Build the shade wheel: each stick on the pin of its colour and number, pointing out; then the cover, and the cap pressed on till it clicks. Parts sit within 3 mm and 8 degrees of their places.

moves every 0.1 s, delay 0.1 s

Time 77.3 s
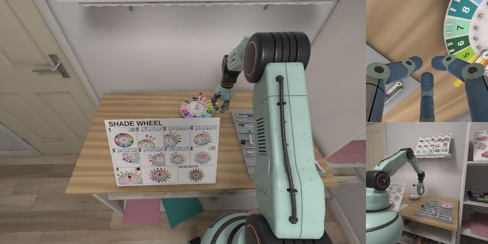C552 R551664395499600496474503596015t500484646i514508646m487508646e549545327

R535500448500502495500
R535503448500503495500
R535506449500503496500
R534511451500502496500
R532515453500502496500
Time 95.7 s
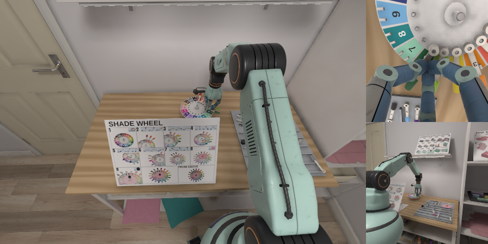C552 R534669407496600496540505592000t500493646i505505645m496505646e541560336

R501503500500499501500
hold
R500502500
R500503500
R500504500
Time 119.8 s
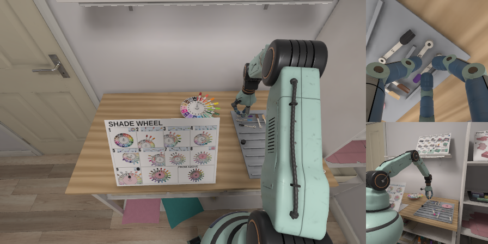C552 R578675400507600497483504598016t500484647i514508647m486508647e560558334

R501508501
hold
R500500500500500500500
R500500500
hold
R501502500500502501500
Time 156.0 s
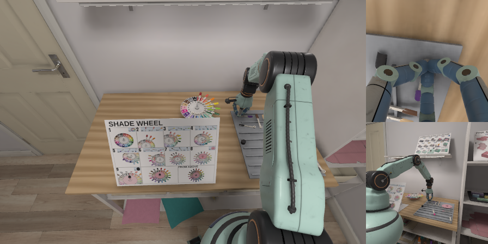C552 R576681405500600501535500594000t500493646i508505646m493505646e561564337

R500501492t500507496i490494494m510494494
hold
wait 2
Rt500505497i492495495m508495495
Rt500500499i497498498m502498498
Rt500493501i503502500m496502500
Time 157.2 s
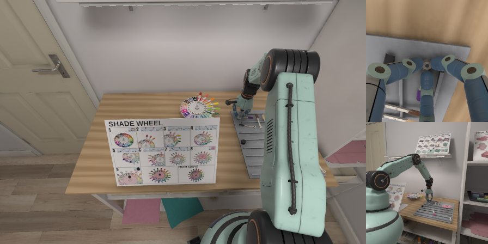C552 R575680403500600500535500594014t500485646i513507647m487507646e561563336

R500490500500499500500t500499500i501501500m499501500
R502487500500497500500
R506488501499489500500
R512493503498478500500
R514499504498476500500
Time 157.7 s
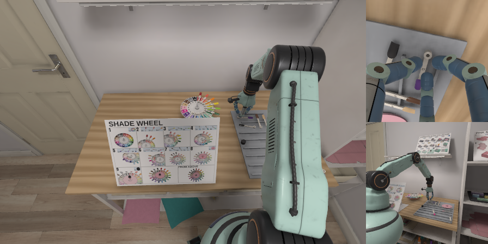C552 R578675404500600499518501598016t500485646i514508647m486508646e563561335

R510504503498483500500
R504505501499492500500
hold
hold
R500500500500500500500
hold
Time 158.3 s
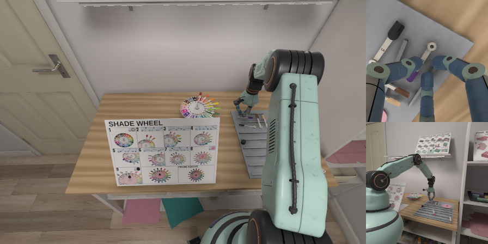C552 R581676404500600498501502600016t500485646i514508647m486508646e564564336

R500502500
R500504500
R500507500499499501500
R500511500
R500511500
R500508500
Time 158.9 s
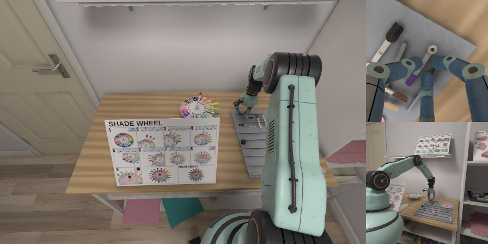C552 R581680404499600497501503600016t500485646i514508647m486508646e564567338

R500505500
hold
hold
Rt500504500i495497500m504498500
hold
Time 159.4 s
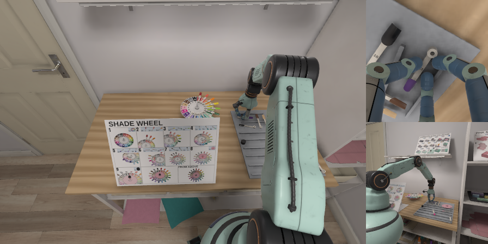C552 R581682404499600497501503600015t500485646i514508647m487508647e564568338

Rt500504501i495497500m504497500
Rt500504501i495497500m504497500
Rt500505500i495497500m504497500
Rt500506500i495497500m505497500
Rt500503499i498498499m501499499
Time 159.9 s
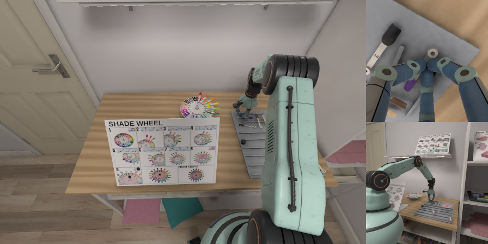C552 R581681404499600497501503600001t500492647i507505648m492505648e564568338

Rt500510494i486492490m513492491
Rt500519487i475485479m524486480
Rt500526481i468481469m531482471
Rt500525482
R500497500i470481471
R500493500m529482473
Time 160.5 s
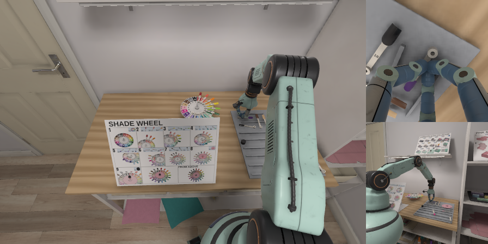C552 R581681404499600497501503600000t500493646i504505646m495505646e564567338

R500488500
R500486500
R500491500
R500497500
hold
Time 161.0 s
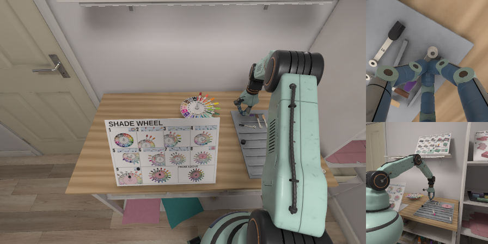C552 R581676404499600497501503600000t500493646i504505646m495505646e564564337

hold
R499495499500501500500
R496488498500504500500
R486482496500513499500
R476479492500522499500
R466479490501531499500
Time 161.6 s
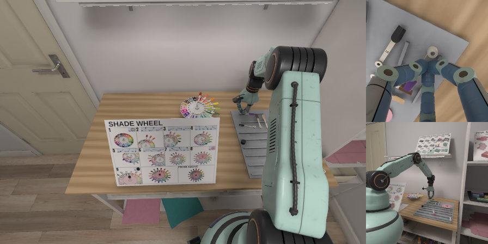C552 R575669402499600497520503598000t500493646i504505646m495505646e560557334

R459483489501538499500
R455487490501542500500
R454490492501544500500
R454494493501544500500
R453497495501544501500
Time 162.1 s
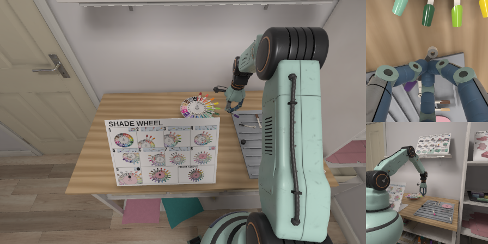C552 R553663398499600500579501562000t500493646i504505646m495505646e547546328

R454499498500544501500
R453500500501544501500
R453502502501544501500
R453503504501545502500
R454505506501544502500
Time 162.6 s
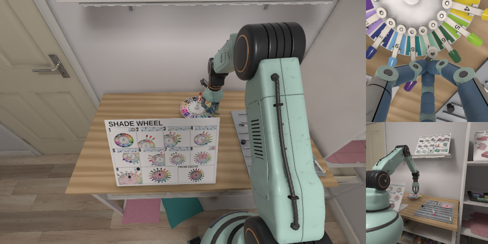C552 R525663398498600502597502474000t500493646i504505646m495505646e535547328

R455507507501542502500
R460509508501537502500
R468510507501530501500
R480510505501520501500
R490509503500511501500
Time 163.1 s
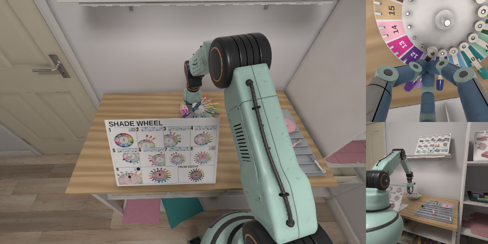C552 R506668401498600504564504423000t500493646i504505646m495505646e525554330

R496505502
R499502500
hold
hold
R500502500
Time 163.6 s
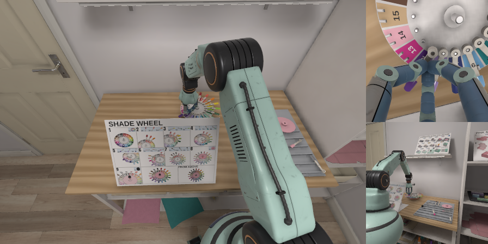C552 R504669401498600504561505421000t500493646i504505646m495505646e525555331

R500503500
R500503500
R500502500
R500503500
R500504500
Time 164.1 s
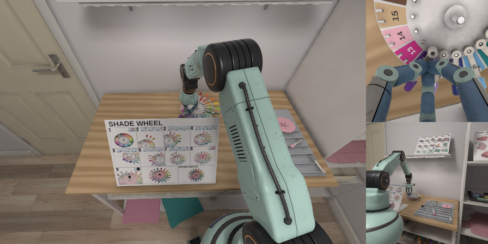C552 R504671401498600504561505421000t500493646i504505646m495505646e524556331

R500505500
R500505500
hold
hold
hold
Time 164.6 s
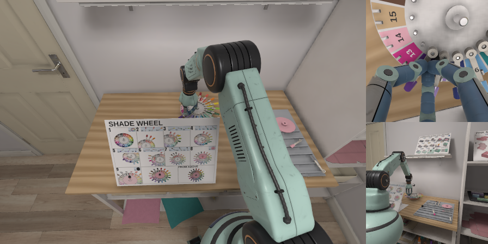C552 R504672401498600504561505421000t500493646i504505646m495505646e524557332

hold
Rt500522484i473482474m527483476
Rt500511492i485489487m515490488
Rt500498499i501499498m499499499
Rt500493501i507503501m493503501
Rt500493501i507503501
hold
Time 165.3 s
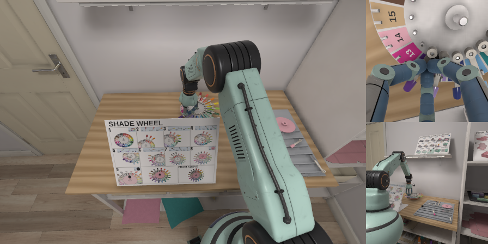C552 R504672401498600504561505421009t500486646i510506646m490506645e524557332

hold
Rt500500501
Rt500501500m496501502
Ri503501501
hold
Rm495501502
hold
R500498500i503502501
R500492500
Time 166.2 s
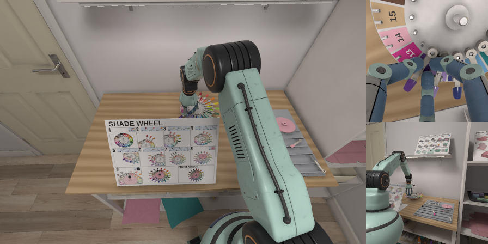C552 R504672401498600504561505421012t500486646i511506646m487508647e524556332

R508487496499498500500i502501501
R521486489499493499500i499500500m501499500
R535487481499487499500t500498500i501500500m500501499
R546489476498482500500m501501499
R550492473497481500500i501500500
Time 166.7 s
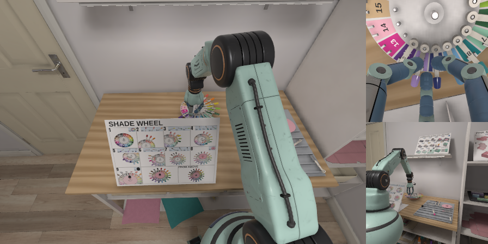C552 R516666395498600503572503430015t500485646i513508647m486508647e532546327

R552495472497480500500
R553496471497480500500
R553497471497480500500
R552498472497480500500
R552499472497480500500
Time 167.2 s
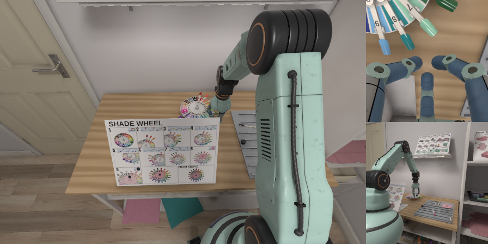C552 R545663380497600498592502462016t500484646i514508647m486508647e546536320

R553500471498479500500
R553500472498479501500
R553501472497480501500
R552503472497480501500
R552505471497480501500
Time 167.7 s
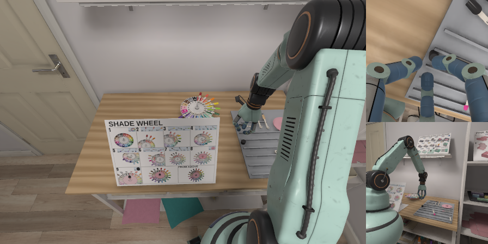C552 R574663364497600493600503500016t500484646i514508647m486508647e561533315

R552506472497480501500
R552508472498480501500
R552510472498480501500
R547513475498482501500
R539516480498485501500
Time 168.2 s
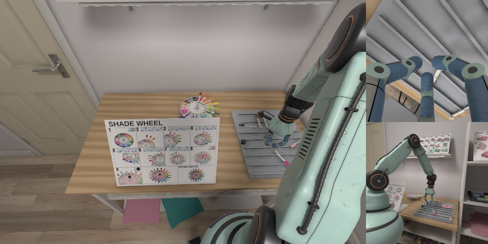C552 R603668348497599489593507536016t500484646i514508647m486508647e577536312

R527515486498490501500
R514513492499494500500
R506509497
hold
hold
